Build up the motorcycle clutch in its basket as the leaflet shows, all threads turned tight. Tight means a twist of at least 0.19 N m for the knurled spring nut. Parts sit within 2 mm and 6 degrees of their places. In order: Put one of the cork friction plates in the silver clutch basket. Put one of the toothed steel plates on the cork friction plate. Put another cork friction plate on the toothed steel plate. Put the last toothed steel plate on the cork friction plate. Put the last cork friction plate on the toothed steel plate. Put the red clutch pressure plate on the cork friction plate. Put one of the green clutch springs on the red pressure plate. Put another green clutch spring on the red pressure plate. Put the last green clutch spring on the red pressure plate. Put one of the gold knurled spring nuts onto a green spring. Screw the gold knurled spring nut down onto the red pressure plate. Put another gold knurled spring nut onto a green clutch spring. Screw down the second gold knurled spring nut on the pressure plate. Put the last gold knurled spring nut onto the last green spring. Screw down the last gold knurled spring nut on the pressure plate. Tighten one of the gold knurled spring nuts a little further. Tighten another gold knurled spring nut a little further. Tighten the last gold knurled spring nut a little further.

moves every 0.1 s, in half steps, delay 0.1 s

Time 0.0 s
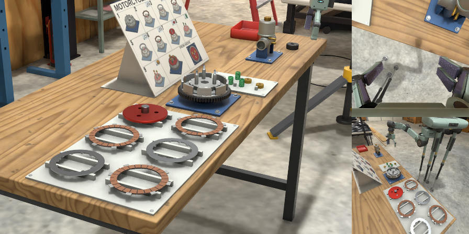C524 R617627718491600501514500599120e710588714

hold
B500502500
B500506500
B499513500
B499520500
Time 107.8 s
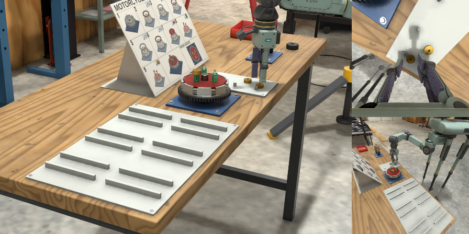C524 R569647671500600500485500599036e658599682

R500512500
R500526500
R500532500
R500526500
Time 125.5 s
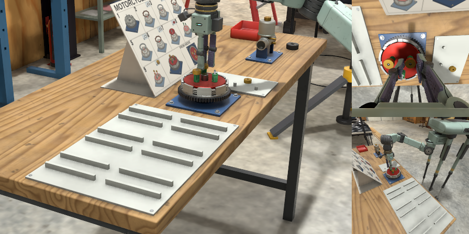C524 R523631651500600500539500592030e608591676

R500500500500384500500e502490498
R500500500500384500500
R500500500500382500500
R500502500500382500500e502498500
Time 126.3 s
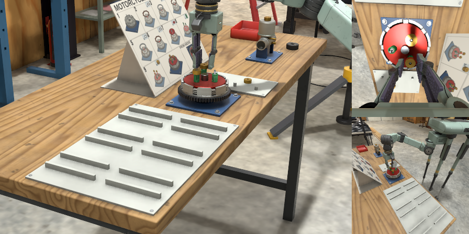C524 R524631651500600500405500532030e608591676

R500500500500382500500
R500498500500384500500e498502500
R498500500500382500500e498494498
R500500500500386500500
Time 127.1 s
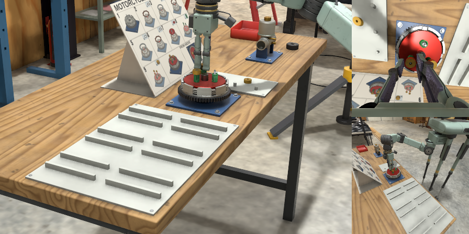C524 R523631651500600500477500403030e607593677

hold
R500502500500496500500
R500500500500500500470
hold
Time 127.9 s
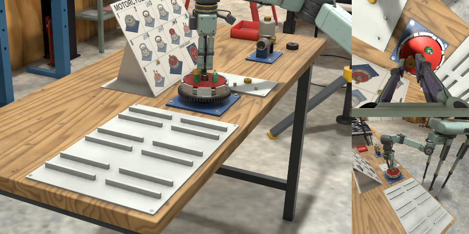C524 R523631651501600500508500400023e606594677

R500500500500508500500
R500500500500546502500
R500500500500588502500
R500500500500612500500
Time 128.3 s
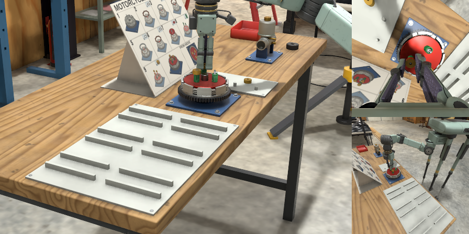C524 R523631651500600500496500400023e607594677

R500500500500616500500
R500500500500620500500
R500500500500616500500
R500500500500616500500
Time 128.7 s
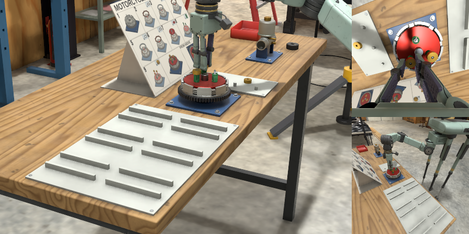C524 R524631651500600500425500434023e608589676

R498500500500616500500
R498500500500618500500
R498500500500616500500
R498500500500618500500e502480492
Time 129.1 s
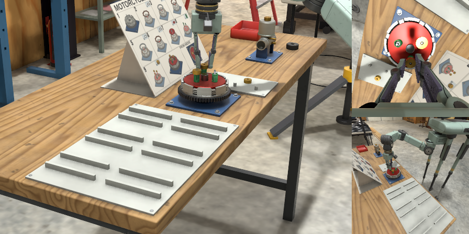C524 R524631651500600500400500510023e610584675

R498500502500616500500e500492496
R498500502500616500500e498494498
R498500502500618500500e496504502
R498500502500616500500
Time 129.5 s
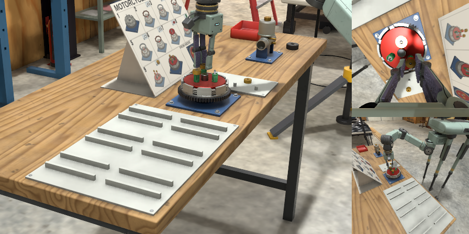C524 R524631651500600500441500581023e611581674

R498500502500618500500e498500498
R498500502500616500500e498502500
R498500502500614500500e498500500
R498500502500618500500e498506502
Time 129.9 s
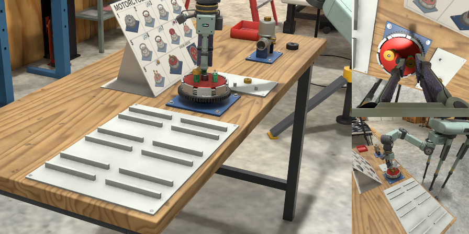C524 R524631651500600500518500598023e610581673

R500500502500618500500
R500500502500618500500e500500500
R500500502502618500500e498502500
R500500502502618500500e498500500
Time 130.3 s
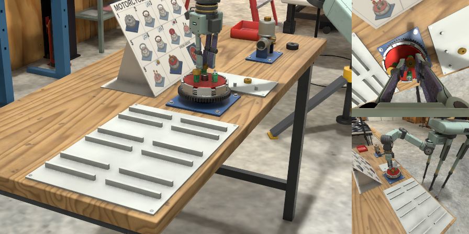C524 R523631651500600500585500553023e611580673

R500500502500618500500e498504502
R500500502500618500500
R500500502500616500500
R500500502500618500500e500496498
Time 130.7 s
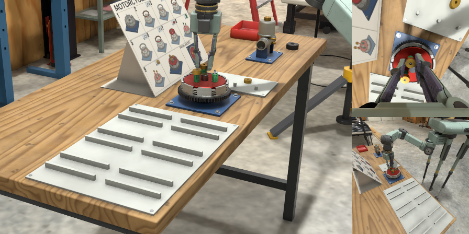C524 R523631651500600500596500473023e610581673

R500500502500612500500
R500500502500572500500e498502500
R500500500500528500500
hold
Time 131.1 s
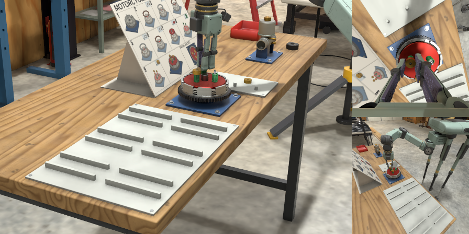C524 R523631651500600500555500417023e611579673

hold
R500500500500500500510
R500500500500500500507
hold
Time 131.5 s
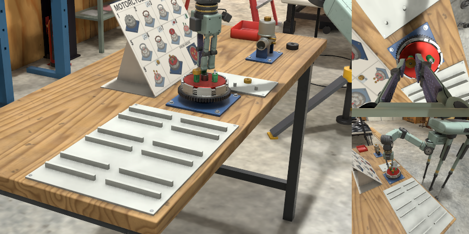C524 R523631651500600500553500415025e611579673

R500500500
R500500500500492500500
R500500500500454500500
R500500500500410500500
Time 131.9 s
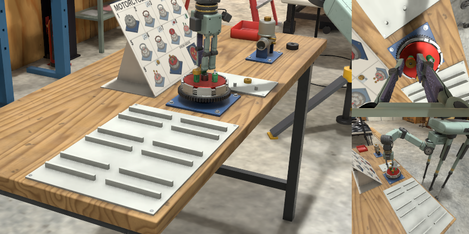C524 R523631651500600500555500416030e611579673

R500500500500386500500
R500500500500386500500
R500500500500386500500
R500502500500384500500
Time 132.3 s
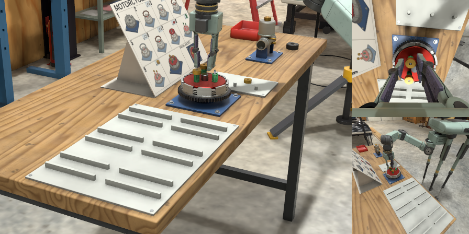C524 R523631651500600500596500472030e610584675

R500500500500384500500e490532508
R500500500500382500500
R500500500500382500500e496510502
R500500500500382500500e500494498
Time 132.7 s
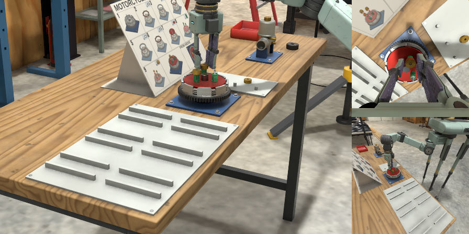C524 R523631651500600500586500551030e608590676

R500500500502382500500
R500500500500382500500e502500500
R500500500500384500500e502492498
R500500500500382500500
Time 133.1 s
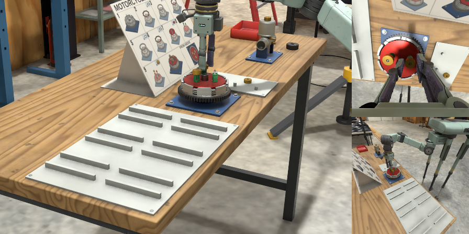C524 R523631651500600500520500598030e608590676

R500500500500384500500
R500502500500386500500e500498500
R500500500500384500500
R500498500500392500500
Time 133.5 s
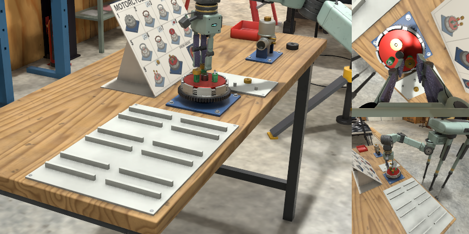C524 R523631651500600500441500580030e608591676

R500500500500428500500
R500502500500470500500
hold
R500500500500500500470
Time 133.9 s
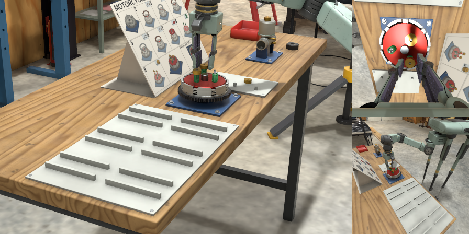C524 R523631651500600500408500540030e608592677

hold
hold
R498498500500502500500
hold
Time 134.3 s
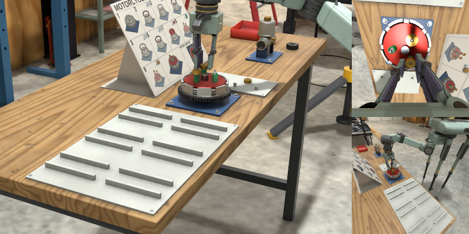C524 R524631651500600500408500540024e608592677

hold
R498498500500508500500
R498500500500546500500
R498500500500588500500
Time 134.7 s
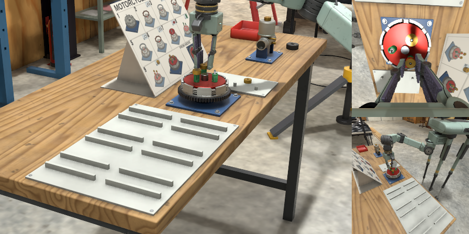C524 R524631651500600500409500542023e607592676

R498500500500612500500
R498500500500618500500
R498500502500616500500
R498500502500618500500
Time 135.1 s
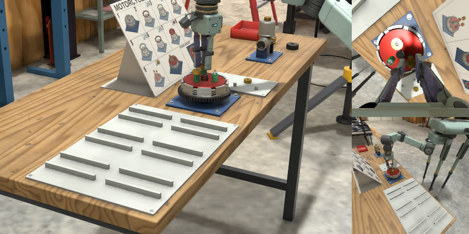C524 R524631651500600500457500590023e609588676

R498500502502618500500
R498500502502620500500
R498500502502618500500e504488496
R498498502502618502500e502496498
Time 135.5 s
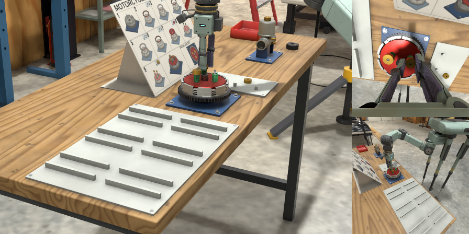C524 R524631651501600500537500593023e610582674

R498498502502616500500
R500498502502616500500e500498500
R500498502502618500500
R500498502500618500500e500508504
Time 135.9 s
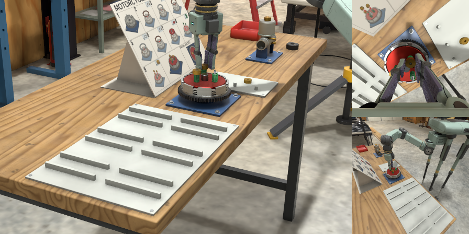C524 R523632651500600500593500536023e610581673

R500498502500616500500e500504500
R500498502500618500500
R500498502502616500500
R500498502502608500500e504480492
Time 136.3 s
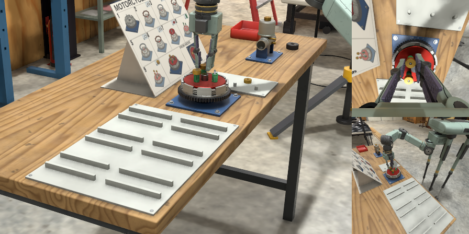C524 R523632651500600500589500455023e610580673

R500498502500572500500
R500498502500528500500
hold
hold
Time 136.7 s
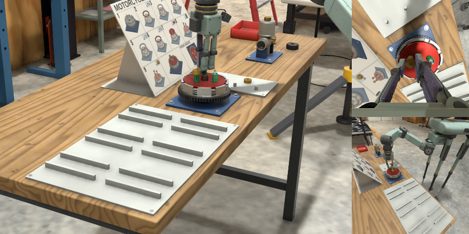C524 R523632651500600500555500416023e611578672

R500498502500500500510
R500498502500500500507
hold
hold
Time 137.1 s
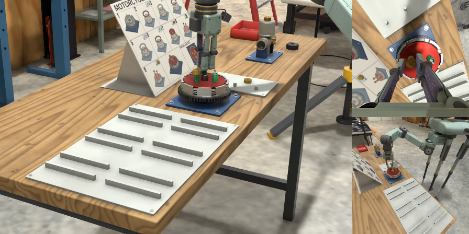C524 R523631651500600500554500416030e611577672

R502498500500496500506
R510478506500484500500
R519460515500466500500
R539462531500436500500
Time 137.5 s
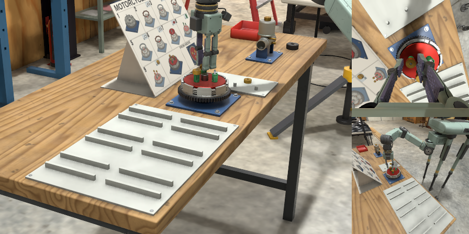C524 R524630652500600500558500419036e612577672

R556478546500408500500e551526528
R564492554500392500500
R566498554500388500500
R566500552500386498500
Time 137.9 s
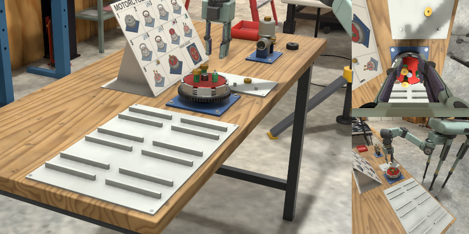C524 R534624660500600500593500464036e621581677

R564500552500388498500
R562506552500386500500e564518512
R560514550500388500500e568502504
R560528548500386498500e566510504
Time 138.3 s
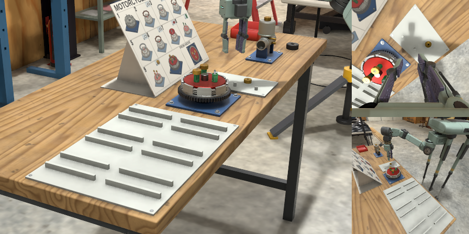C524 R547624671499600500591501542036e634587681

R554546544500388498500e560518504
R543570536500400500500e552526504
R529582525500416500500e538540507
R518580513500438500500
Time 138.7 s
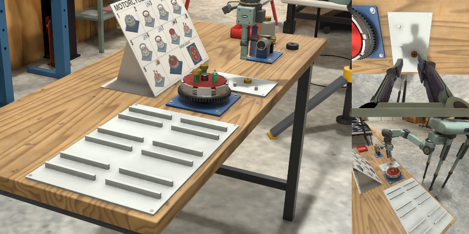C524 R558633680500600500537500593036e647590682

R506562504500462500500
R502536502502484500500
hold
R500500500500500500500
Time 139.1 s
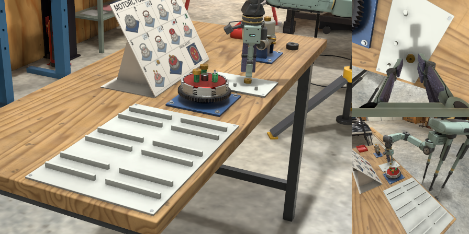C524 R561647682500600500506500600036e650598683

hold
hold
R500512500500496500500
R498526500500494500500
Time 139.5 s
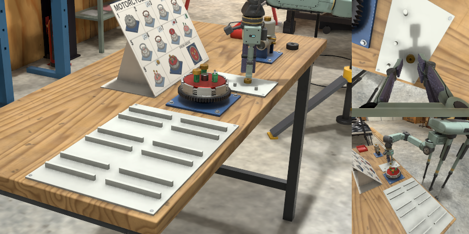C524 R561647682500600500505500600036e650598683

R500532500
R500528500500498500500
R500516500
hold
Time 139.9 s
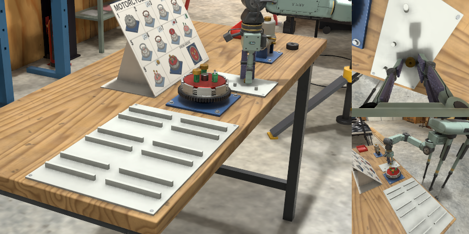C524 R561653682500600500503500600036e650601684

hold
R500500500500500500464
hold
R500500500
hold
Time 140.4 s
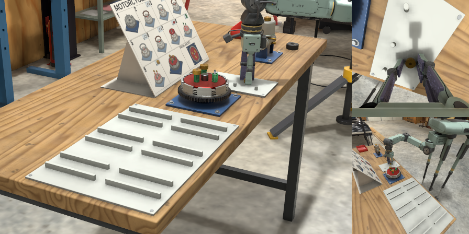C524 R560653682500600500502500600031e650601684

hold
hold
hold
hold
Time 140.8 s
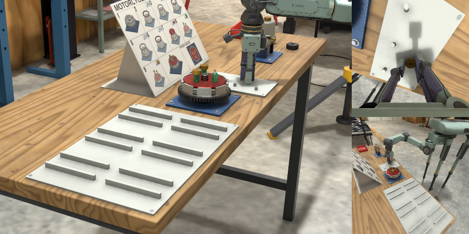C524 R560653682500600500502500600023e650601684

hold
hold
R500476500
R500448500
R498420498500494500500
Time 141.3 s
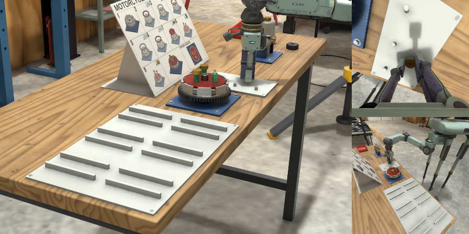C524 R561650682500600500502500600023e650601684

R494410492500482500500
R485412479500452500500e476440487
R475424465500420500500e466448489
R470448457500402500500
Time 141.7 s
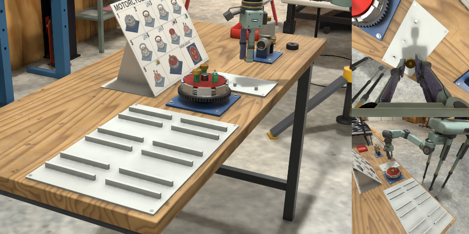C524 R559632679500600500480500598023e648591682

R468468455500396500500e456496500
R468486457500396500500e462488497
R466492455500394500500e460490497
R468498455500396500500
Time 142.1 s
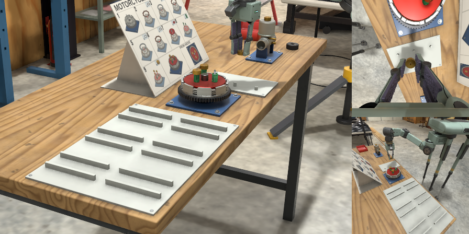C524 R552626670500600500419500559023e640587681

R468502455500394500500e464500499
R470504457500396500500e462498497
R468502457500396500500e458506499
R468502457500396500500e456500494
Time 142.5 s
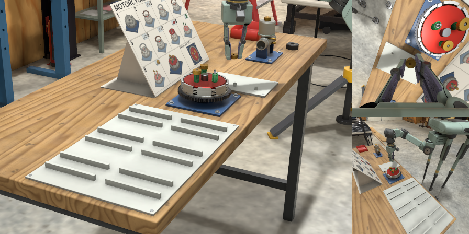C524 R545626660500600500401500488023e631587681

R468502455500394500500e460492491
R470500455500394500500e456502492
R468500455500394500500e454510494
R468502455498394500500e456496488
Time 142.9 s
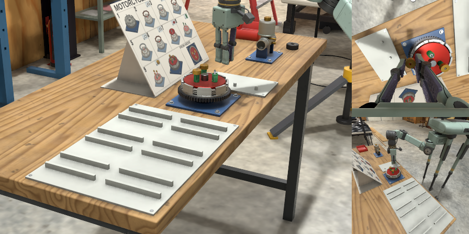C524 R539626651500600501436500423023e623587679

R468504455500394500500e458498489
R470500457500400500500e454510490
R473500463500412500500e456518492
R483502477500446500500
